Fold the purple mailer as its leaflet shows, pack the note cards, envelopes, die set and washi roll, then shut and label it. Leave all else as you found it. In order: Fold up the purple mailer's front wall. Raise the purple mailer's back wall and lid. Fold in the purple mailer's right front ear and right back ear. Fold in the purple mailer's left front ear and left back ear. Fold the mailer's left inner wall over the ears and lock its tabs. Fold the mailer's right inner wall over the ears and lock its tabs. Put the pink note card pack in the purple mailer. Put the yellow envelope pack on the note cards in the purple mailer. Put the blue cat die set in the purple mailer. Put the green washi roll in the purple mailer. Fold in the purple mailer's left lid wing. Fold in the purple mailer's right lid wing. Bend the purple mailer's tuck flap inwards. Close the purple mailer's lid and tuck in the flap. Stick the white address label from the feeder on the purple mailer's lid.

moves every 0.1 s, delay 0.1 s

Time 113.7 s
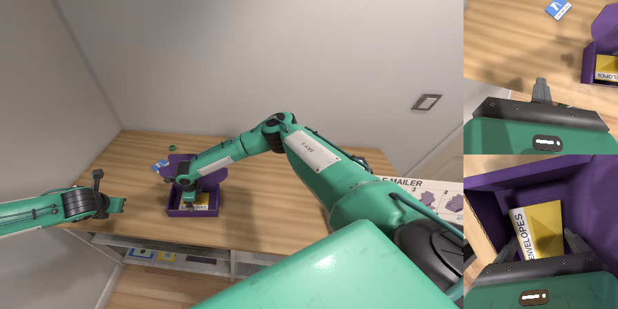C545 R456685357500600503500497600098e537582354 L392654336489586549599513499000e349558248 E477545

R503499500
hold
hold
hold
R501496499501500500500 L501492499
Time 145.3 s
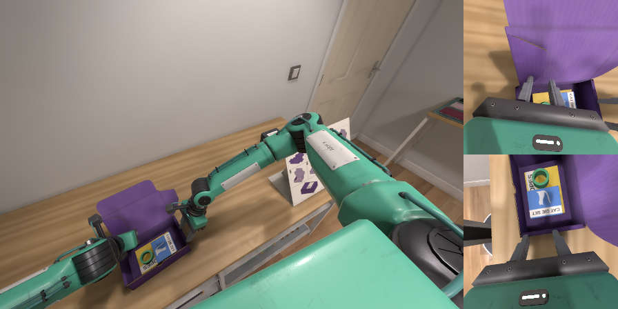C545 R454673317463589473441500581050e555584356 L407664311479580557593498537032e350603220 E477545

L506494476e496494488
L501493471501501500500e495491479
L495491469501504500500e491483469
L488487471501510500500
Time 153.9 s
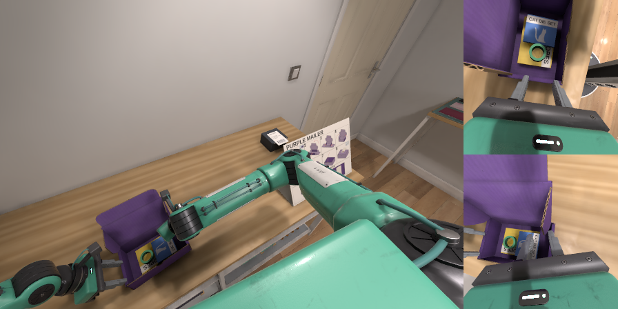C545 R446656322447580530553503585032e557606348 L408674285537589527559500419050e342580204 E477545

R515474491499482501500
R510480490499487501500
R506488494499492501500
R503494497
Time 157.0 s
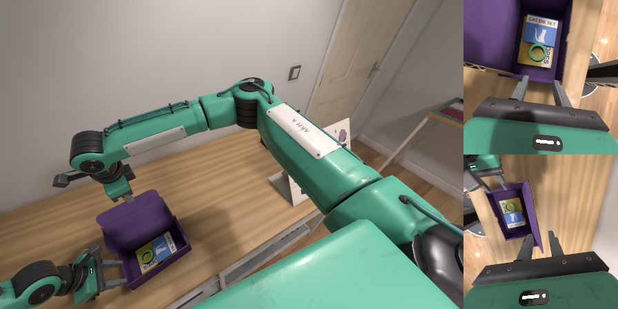C545 R419622326490599514441483579032e511556349 L408674285537589527559500419050e342580204 E477545

hold
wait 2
R500503501
R501508501
R501515501
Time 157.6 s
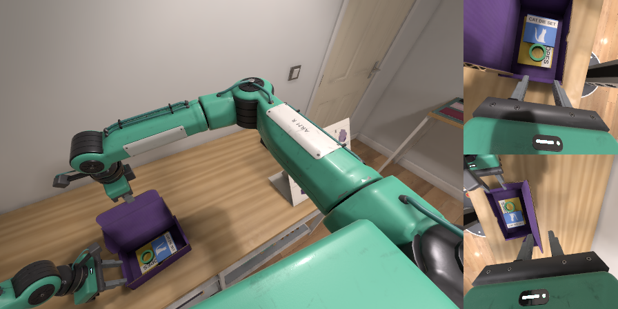C545 R419623326490599514441483579032e511557349 L408674285537589527559500419050e342580204 E477545

R502520501
R502522500502501502500e499509500
R503520499507501505485e501505501
R504513495513500510500e502497501
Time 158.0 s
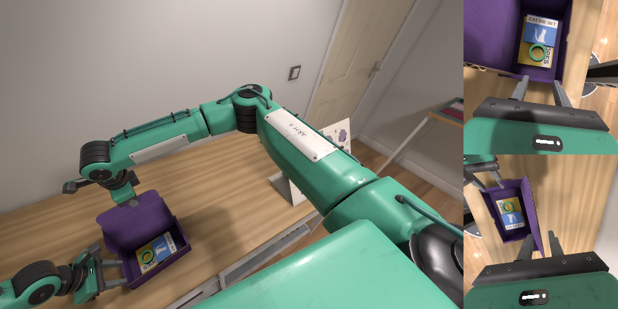C545 R419632326487597518442478579026e511560349 L408674285537589527559500419050e342580204 E477545

R506506493519500514484
R506501492521500515500
R506502494522500515497
R504503495522500516500
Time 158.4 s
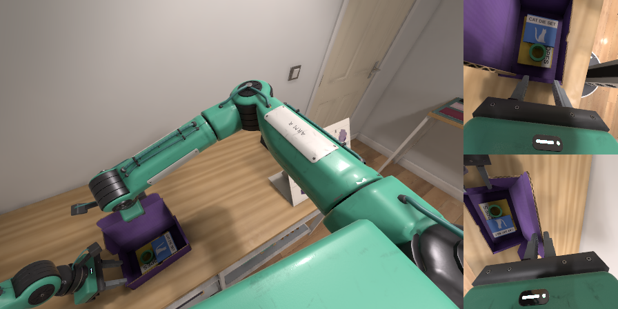C545 R421633323470586541449449569012e511557349 L408674285537589527559500419050e342580204 E477545

R504504496522500516500
R504505497522500516500
R503506497522500516500
R503506497521501515500e478516487
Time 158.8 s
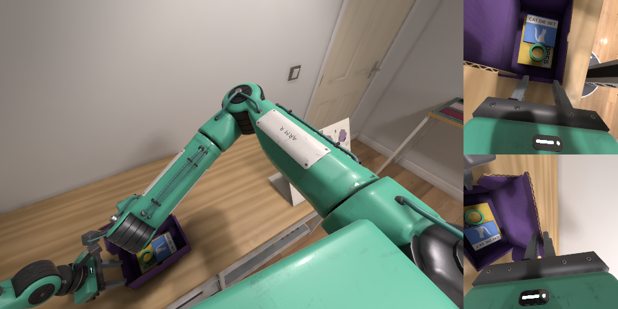C545 R423634321452560564465420548011e505562346 L408674286537589527559500419050e342580204 E477545

R503506497519501514500e477516485
R502505499514500510496e483513488
R501503500509500506509e489509492
R500500501505501503500
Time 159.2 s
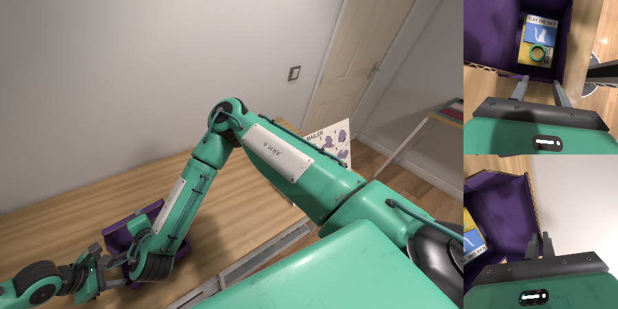C545 R424636319444535575480406528008e498566342 L408674286537589527559500419050e342580204 E477545

R501499501502501501540
R502497499
R504493496
R508486490
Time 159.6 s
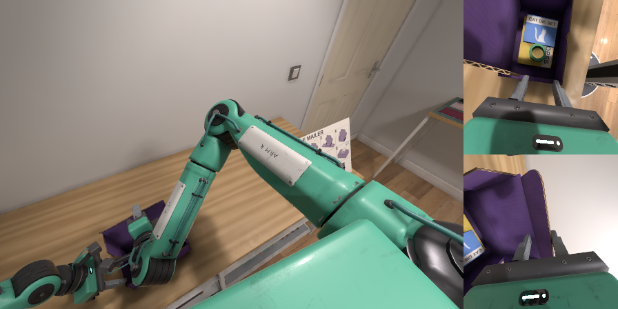C545 R425634319444531577482405525050e498566341 L408673285537589527559500419050e342580204 E477545

R511479487
R506471493e502481503
R499466503e505476503
R492470512e508476505
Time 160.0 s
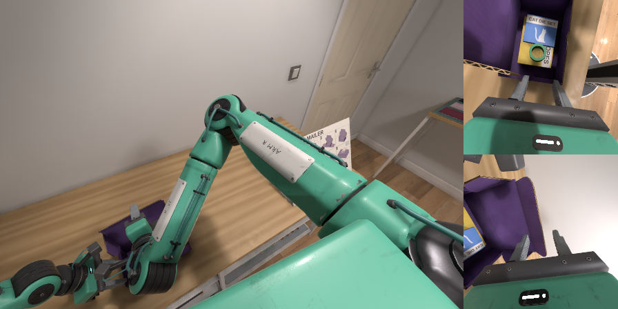C545 R427624315444531577482405525050e499559342 L408673285537589527559500419050e342580204 E477545

R489480517
R486491521
R486499520
R489501516
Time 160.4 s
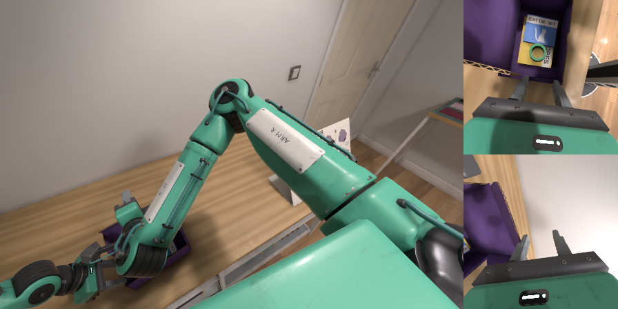C545 R422618322444531577482405525050e502555344 L408674285537589527559500419050e342580204 E477545

R493501511
hold
hold
hold
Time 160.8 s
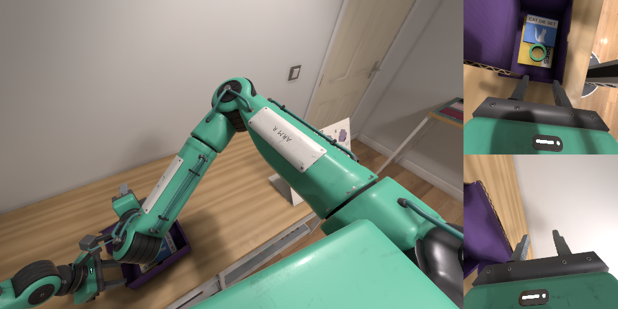C545 R420618326444531577482405525050e503555344 L408673285537589527559500419050e342580204 E477545

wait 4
R502501499
R504502496
R506504492500499500500
R507506489e495503497
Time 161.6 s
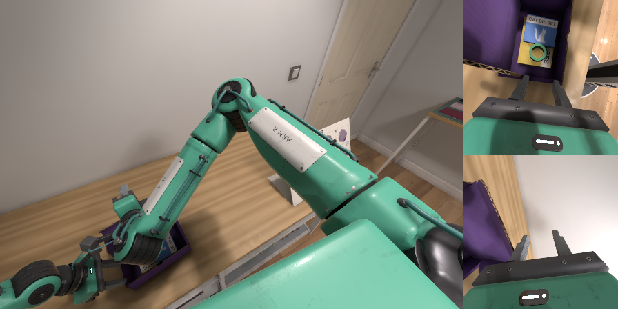C545 R421619324444531577481405525050e502555344 L408673285537589527559500419050e342580204 E477545

R507510491
R505514494
R504519495
R503522497498500499500
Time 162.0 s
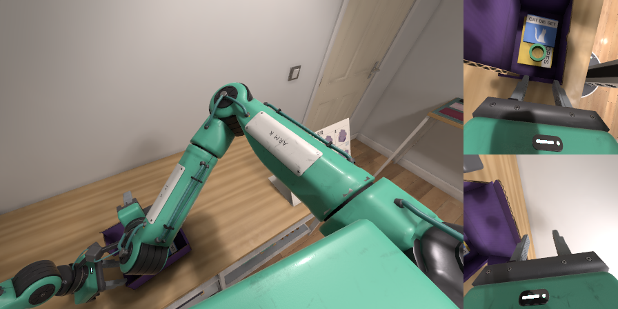C545 R423624321443531576481405525049e500560343 L408674286537589527559500419050e342580204 E477545

R503524497494500496500
R503524497490500493500e504509502
R502523498487500490500e508505505
R501520500485500489500e511501507
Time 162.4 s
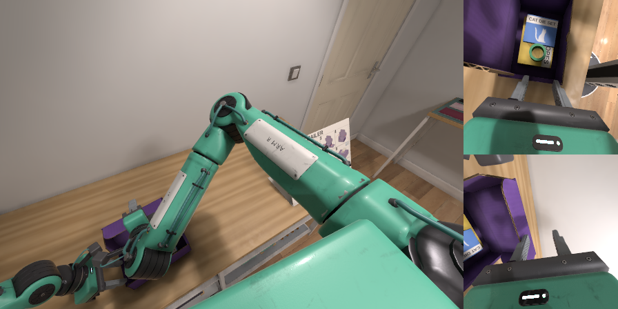C545 R424633319446542573475409534049e502564344 L408674285537589527559500419050e342580204 E477545

R499518503484500489500
R498517505484500489500
R497516506484500488500
R496514507485500489500
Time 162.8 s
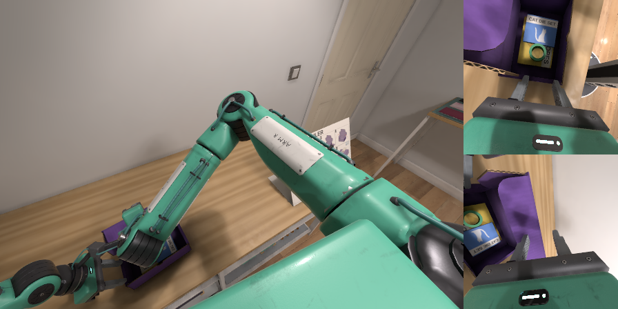C545 R424639320455565561461424552050e507563347 L408673286537589527559500419050e342580204 E477545

R498512504486500490500
R501512500488499492497e506501503
R505511494491499494500e501502500
R509511489494500496492
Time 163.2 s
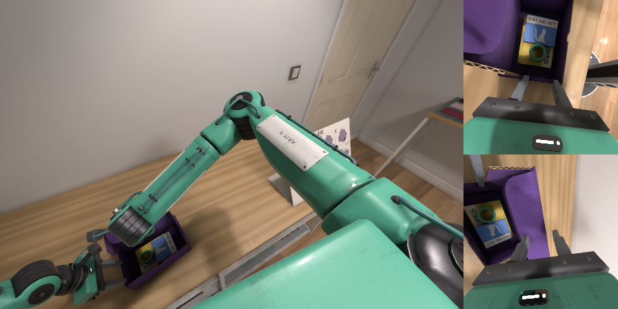C545 R423644320465581547451442565046e509564348 L408674285537589527559500419050e342580204 E477545

R512512484
R514513482
R515516481501500500500
R515519481502500501500
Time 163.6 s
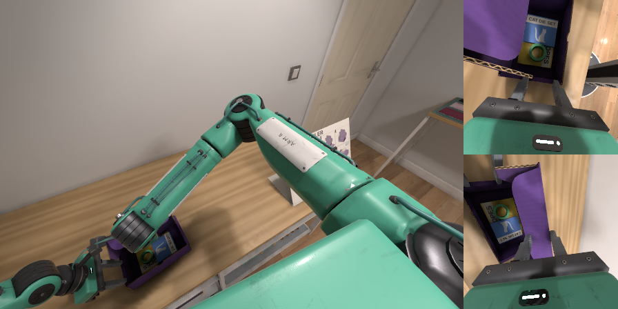C545 R428648314466583545451444567039e508568348 L408674285537589527559500419050e342580204 E477545

R513522483503500502500
R512523485503500502500e493518494
R511525486503500502497e492518493
R510529487502499502500e493521492
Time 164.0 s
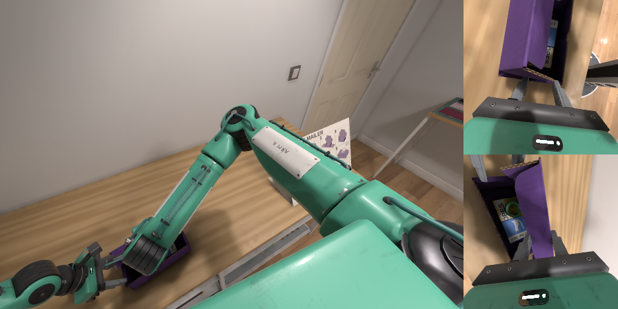C545 R434656307464580548453440564038e506575345 L408674285537589527559500419050e342580204 E477545

R507524491
R507521493501500500506 L501514499
R507516492499500498500
R507510491496500497500
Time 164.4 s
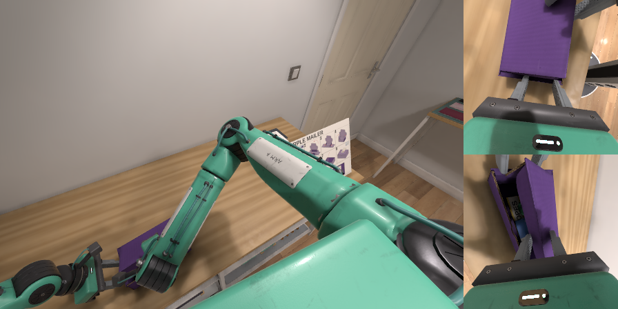C545 R437666302463578550453437563045e504582343 L408674286537589527559500419051e342580204 E477545

R509504488494500496500
R511500486494500496500
R511502487495500497500
R509507490497500498500
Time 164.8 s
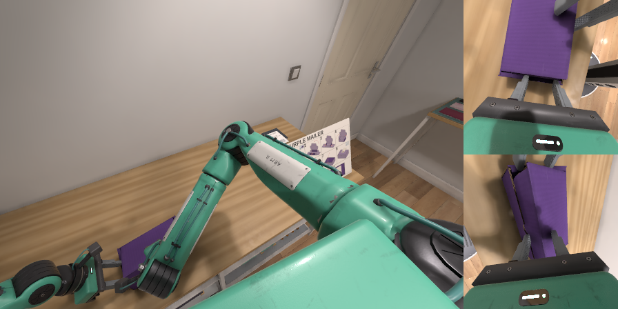C545 R440667297467583544450445567044e506584343 L408674285537589527559500419051e342580204 E477545

R506513493e497506497
R503516496
R502515498
R501512499
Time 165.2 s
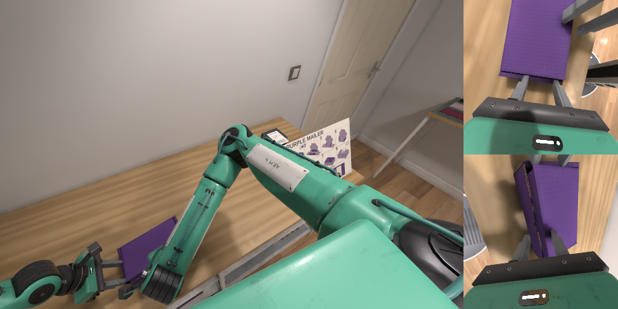C545 R442672295468584543450446568044e505587342 L408674285537589527559500419051e342580204 E477545

R501511500
R501511500
R501508500
R500505500
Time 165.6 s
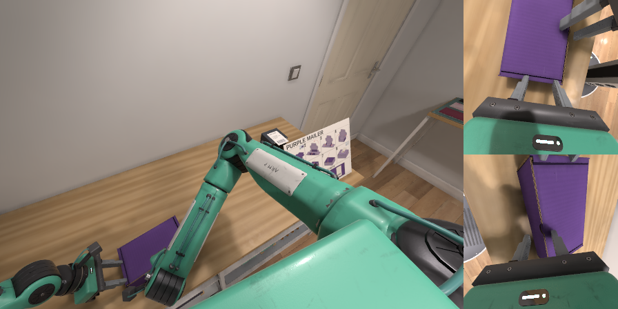C545 R442676295468584543450446568045e505589341 L408674285537589527559500419051e342580204 E477545

R500505500
hold
hold
R500502500 L501510499
R501497500 L501505499
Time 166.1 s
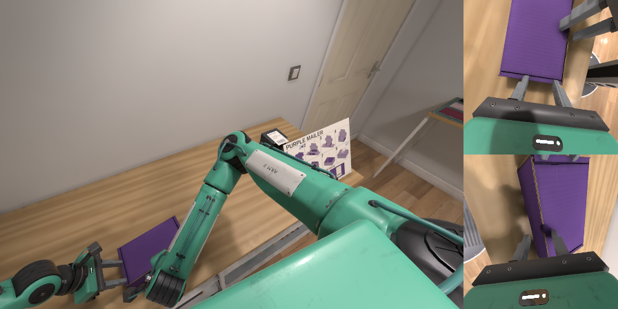C545 R442676295467584544450445567045e504589341 L408674286537589527559500419051e342580204 E477545

R501489500 L500495499
R501480500 L500483500
R504473496e500483505 L502467500
R508471492e498481504 L502458499
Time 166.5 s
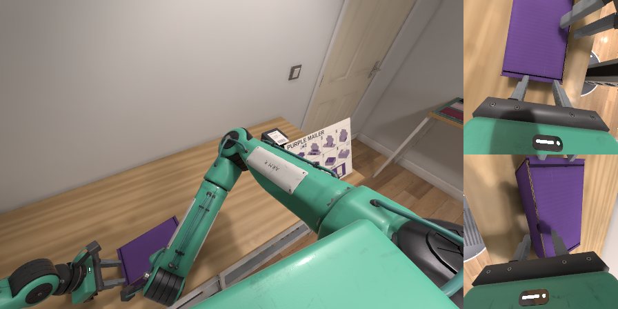C545 R443671294468585543450447568044e506585342 L409669285536590526559500419050e343577201 E477545

R507474491e498485503 L502462499
R505482493 L501474499
R503492497 L501487500
R502497499
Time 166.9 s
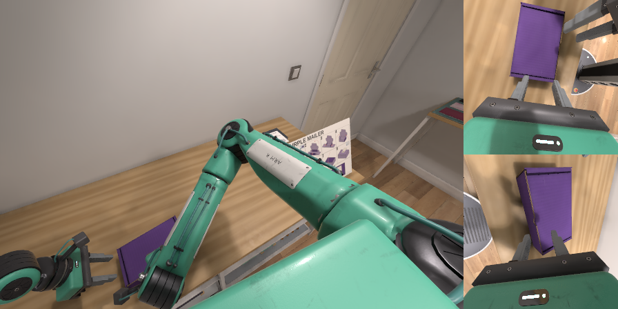C545 R445661291468585543450447568044e505581343 L408655285535590526559500419050e342573198 E477545

hold
hold
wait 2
L502499499
R501500499
